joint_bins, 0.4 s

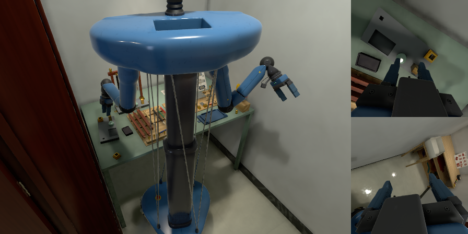R joints 80 10 133 -45 -107 -32, -2 -636 1222, -61 -47 -64, -71 -3 70, 94. L joints 28 12 85 -15 -100 98, 425 462 928, -16 19 -97, 78 62 -1, 46. Torso joints 822. Base. Camera -889 134 1851, 78 -11 -61, -15 -99 -1

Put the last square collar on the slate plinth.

128 128 128 128 128 128 255 147 117 134 133 125 169 125 128 128 128 128
